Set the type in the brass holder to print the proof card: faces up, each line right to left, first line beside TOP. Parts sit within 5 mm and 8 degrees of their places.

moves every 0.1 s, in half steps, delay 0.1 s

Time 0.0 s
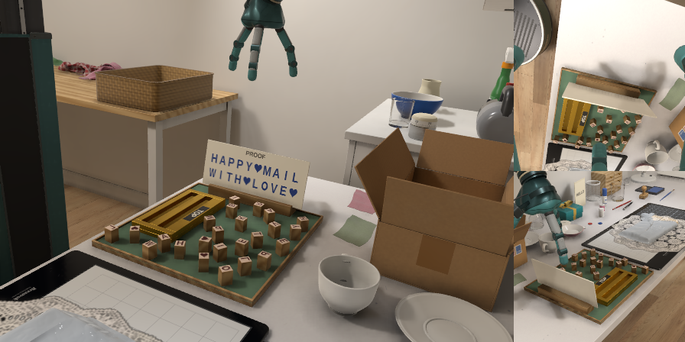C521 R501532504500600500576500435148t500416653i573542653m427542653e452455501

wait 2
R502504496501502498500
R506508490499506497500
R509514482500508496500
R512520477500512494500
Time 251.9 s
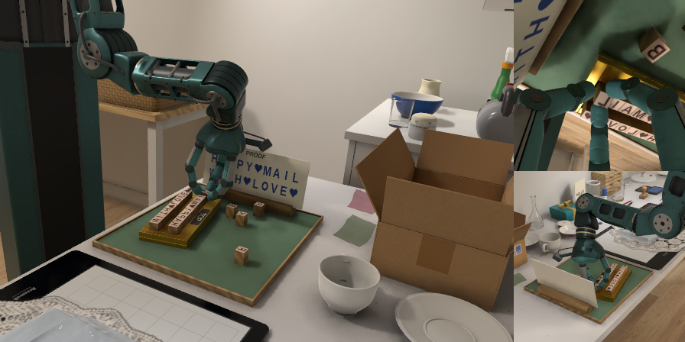C521 R479589457484599502472497404015t500486652i514508653m486508653e422527470

R488500504494500474500
R493500501496500483500i480489488
hold
Ri480488488m520489488
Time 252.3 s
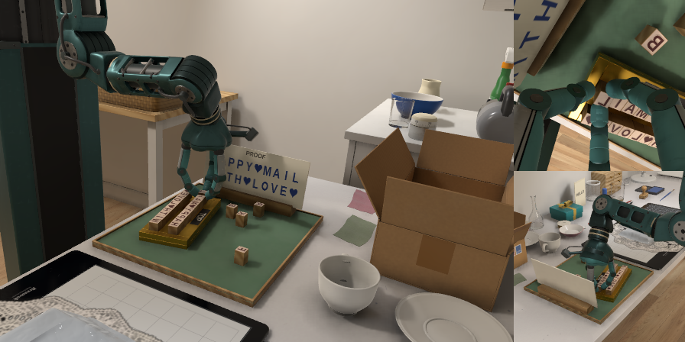C521 R477589458500600498471498404015t500486652i514508653m486508653e415528474

Ri479488488
Rm520488488
Ri479488487
R499502502m521488487
Ri478487487
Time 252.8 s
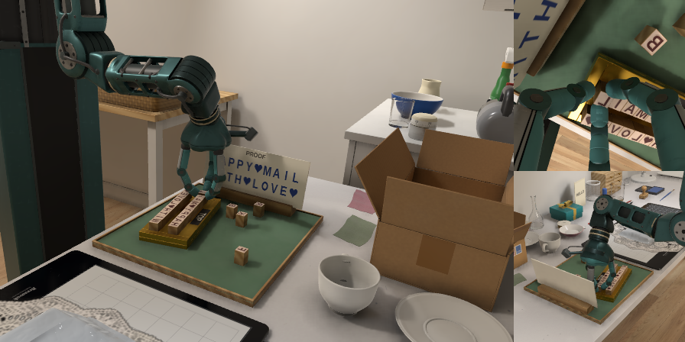C521 R478589458500600498471498404015t500486652i514508653m486508653e415528474

Ri478487486
Rm522487487
Rm522487486
Ri477487486
R498500499t500494500i482490487m517490487
Rt500493500i483490487m516491487
Ri484491487m515491488
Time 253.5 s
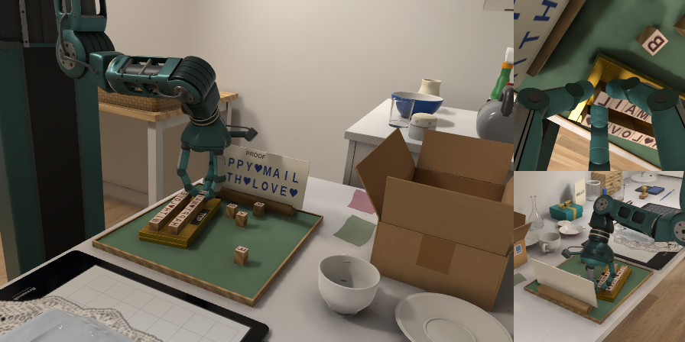C521 R477589458500600498471498404018t500481653i514508652m486508652e415528474

Ri485491488m514492489
R499500502500502500500i486492490m514492490
Ri486492491m513492491
Ri487492492m513493492
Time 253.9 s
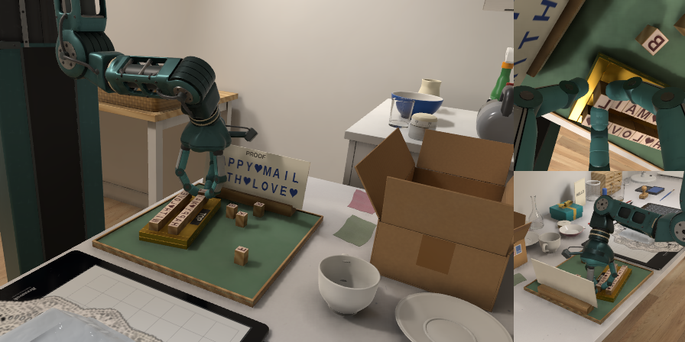C521 R477589458500600498470498404020t500479652i514508649m485508650e414528474

Ri487493493m512493493
Ri488493494m512493494
Ri488493495m511494494
Ri489494495m511494495
Ri490494496
R498500499502502501500m510494496
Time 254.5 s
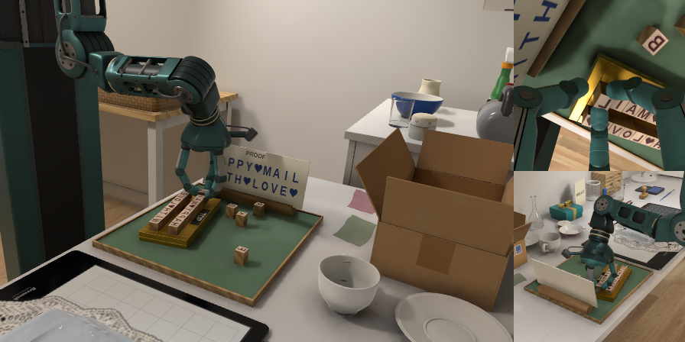C521 R477589458500600498471498404020t500479652i515509650m485509650e414528474

Ri491495496m509495496
Ri491495496m508495496
Ri492495497m508496496
Rm507496497
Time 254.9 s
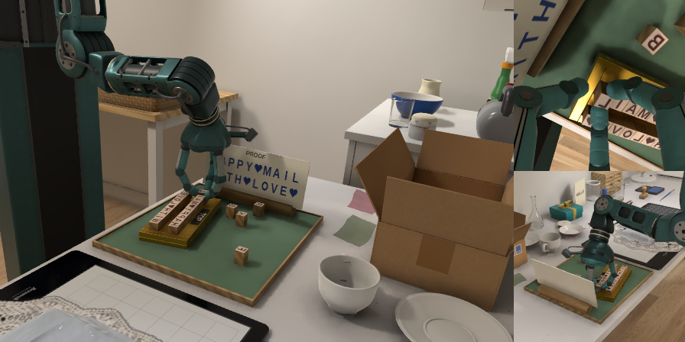C521 R477589458500600499470499405020t500479652i515509651m485509651e414528474

Ri493496497
Ri493496497m506497497
Ri494496498m506497498
Rm505497498
Ri495497498m504497498
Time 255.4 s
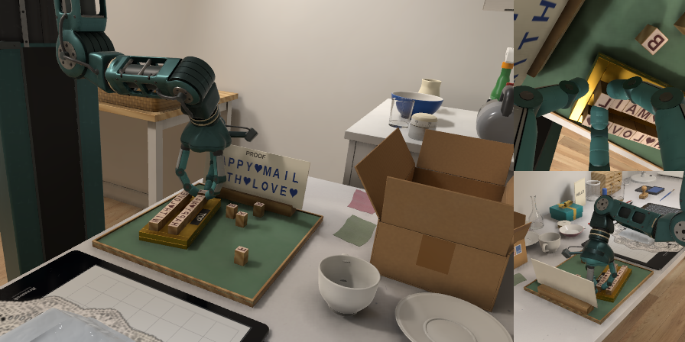C521 R477589458500600499470499405021t500479652i515509652m485509652e414528474

Ri495497498m504498498
Rm503498498
R500500500499502502500i496498498
Rm502499498
Ri497498499m502499499
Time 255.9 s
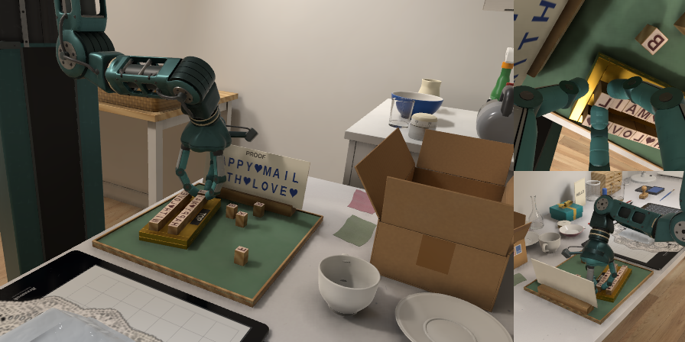C521 R477589458499600499469498405021t500479652i516509652m485509652e415528473

Rm501499499
Ri498499499
Rm501500500
Ri499499499
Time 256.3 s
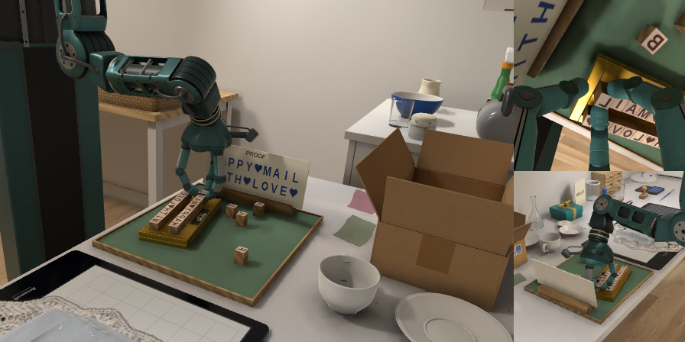C521 R477589458499600499469498405022t500479652i516509652m484509651e415528473

Rm500500501
hold
Ri499500500m499501500
hold
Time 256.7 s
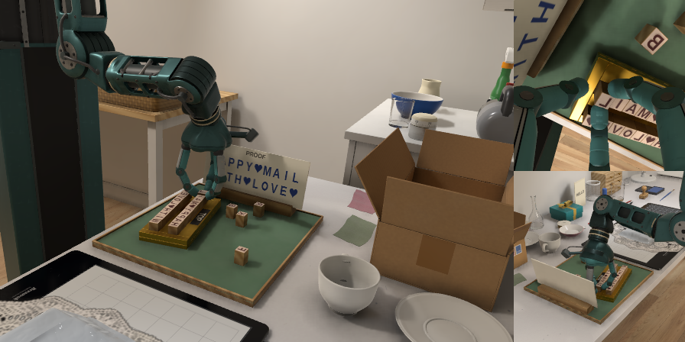C521 R477589458499600499469498405022t500479652i516509652m484509652e415528473

Rm498501500
Ri500500499
Ri501500500m498501501
R498500499501502498500m497502501
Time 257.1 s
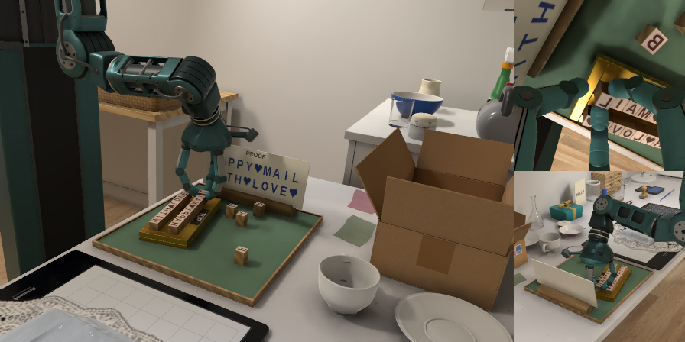C521 R477589458499600499469498405023t500479652i517510652m484509651e415528473

hold
hold
Rm496502502
hold
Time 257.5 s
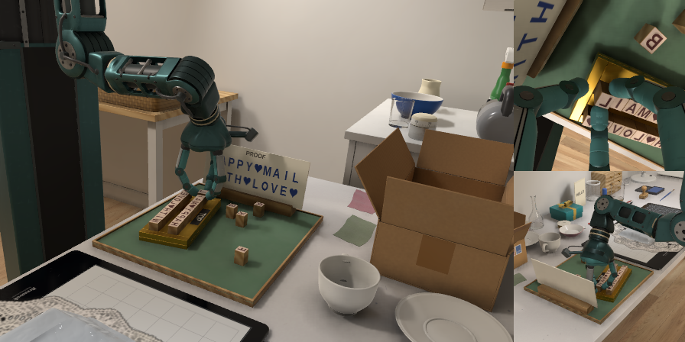C521 R477589458500600499468499405023t500479652i517510652m484509651e414528474

Rm496503502
Rm495503502
hold
R497502501500502500500
Rm494503502
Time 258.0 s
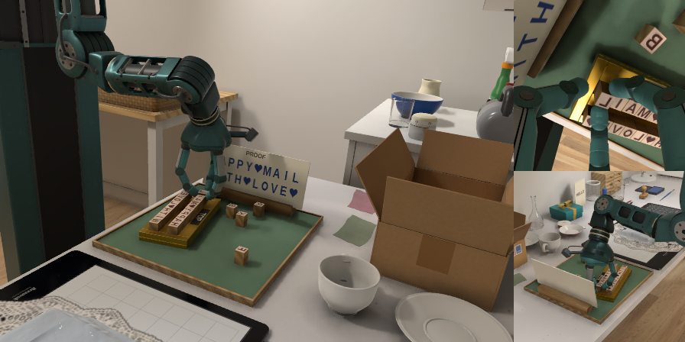C521 R477589458500600499468499405023t500479653i517510652m484510652e414528474

hold
Rm494504503
hold
R500500500m493504503
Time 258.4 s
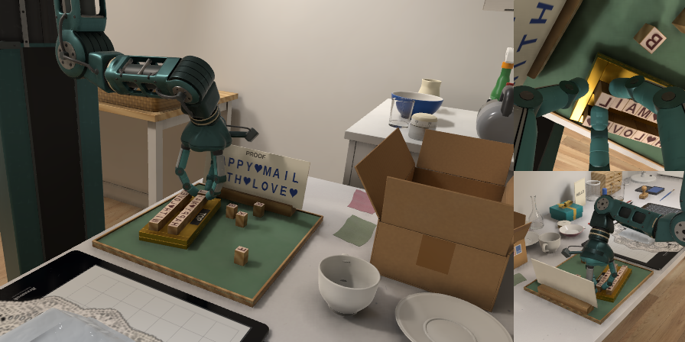C521 R477589458500600499467499405024t500479653i517510652m483510652e414528474

hold
Ri501500500
hold
Rt500499500i501501500m493504502
Rt500498500i502501501m491505502
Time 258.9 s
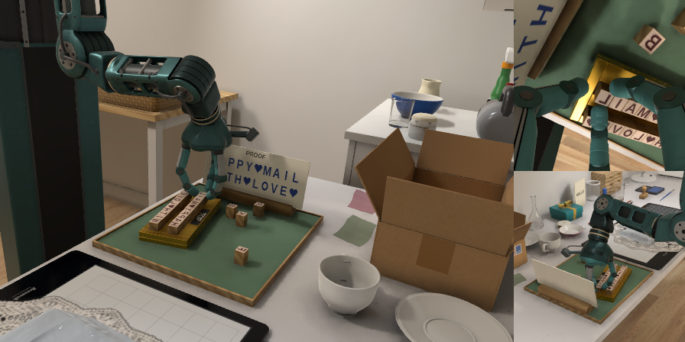C521 R478589458500600499467499405025t500479652i518510652m482510653e414528474

Ri502501500
R497504501m491505502
Rm491505502
hold
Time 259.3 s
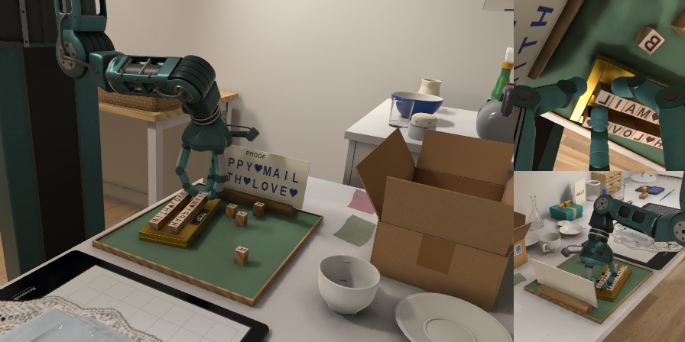C521 R478589458500600499467499405028t500477653i520511652m481511652e415528474

R498502499m491505502
Rm491505502
Rm491505502
hold
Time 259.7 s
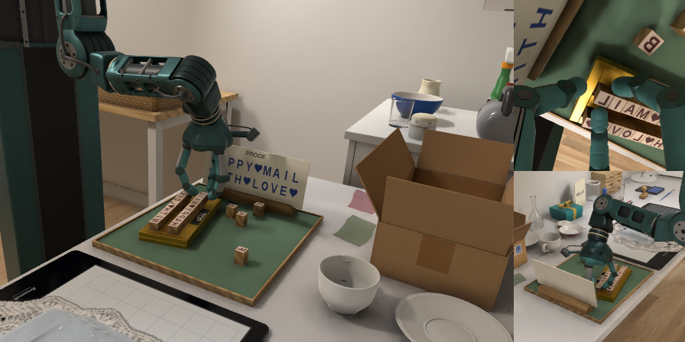C521 R478589458500600499467499405030t500477653i520512652m479512652e415528473

hold
R496498500500502500500
R496490500
R496480500500502500500m493504503
R496468498498502499500t500496500i503502500m491505502
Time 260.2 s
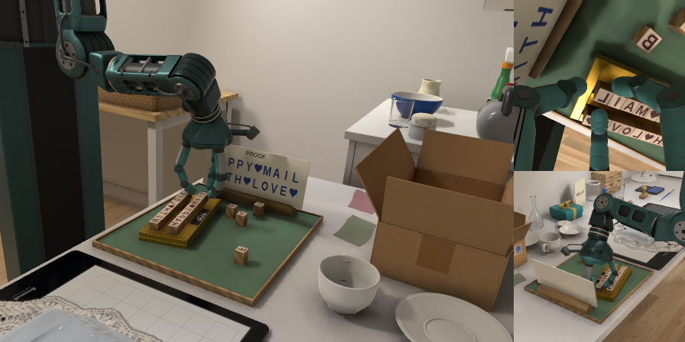C521 R478587458499600499466499406033t500477653i520512652m475514653e414528474

R488450487495506491500t500491500i508505501m488507501
R476432473490508483500t500486500i512507500m492504498
R468416463486510477500t500484500i515508500m492504498
R465410460484512476500t500483500i516509500m491505499
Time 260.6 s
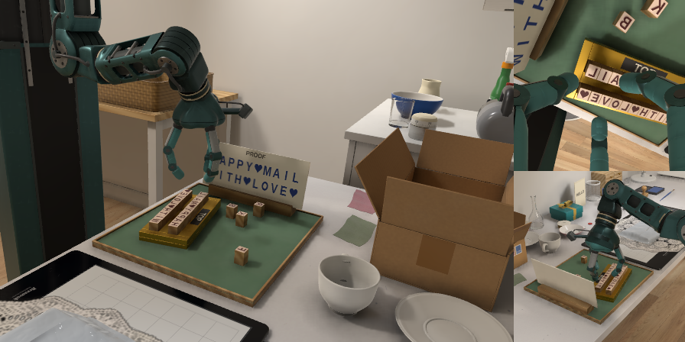C521 R474573453510599492461496408059t500463653i531518652m465520653e408527478

R468422463487510479500t500483500i516509500m488507500
R477440471491508485500t500482500i516509500m486508500
R490466483495504491500t500482500i516509500m485509500
Rt500483500i516509500m484509500
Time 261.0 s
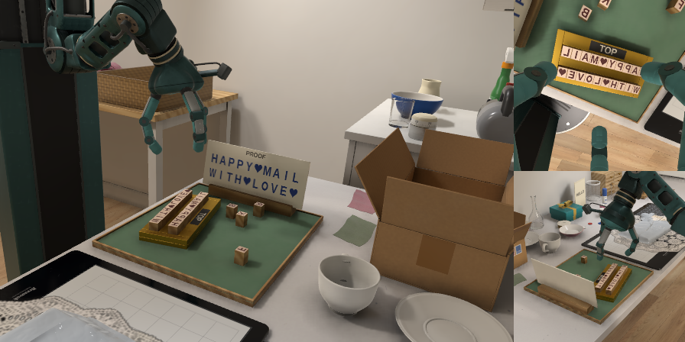C521 R469560446521596484455495411102t500440653i551529653m449529653e404527482

Rt500484500i516509500m484509500
Rt500482499i516509499m484509499
Rt500489500i512507499m488507499
Rt500492500
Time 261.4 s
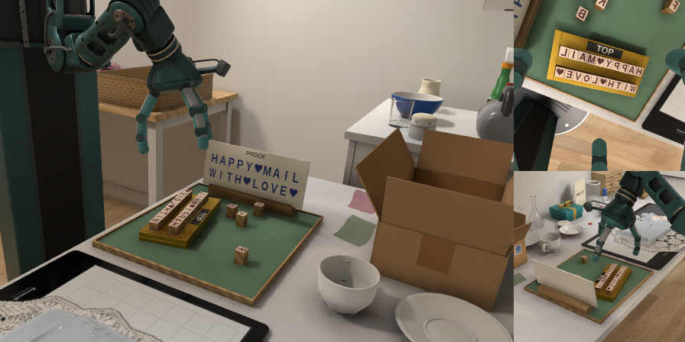C521 R469560446521596484455495411146t500418652i570541652m429541653e404527482

Rt500496500
Rt500499500
hold
hold
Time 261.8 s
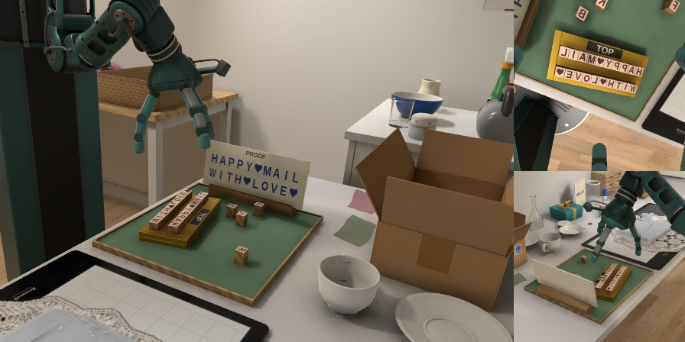C521 R469560446521596484455495411148t500416653i573542652m427542652e404527482

hold
hold
hold
hold
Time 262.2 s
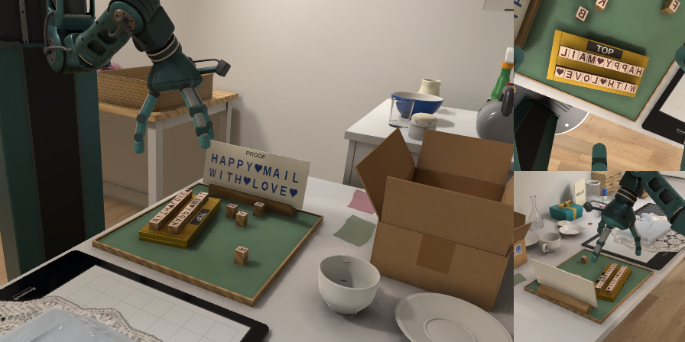C521 R469560446521596484455495411148t500416653i573542652m427542652e404527482

hold
hold
hold
hold
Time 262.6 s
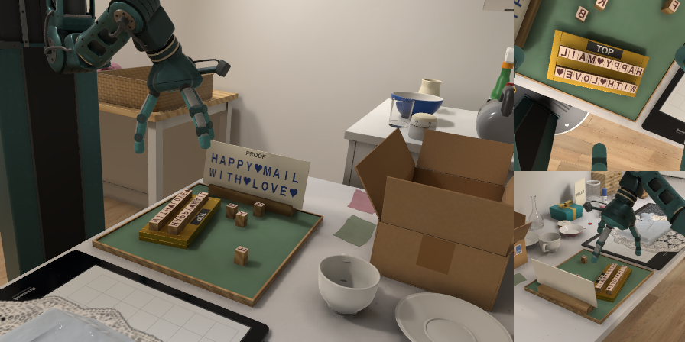C521 R469560446521596484455495411148t500416653i573542652m427542652e404527482

done
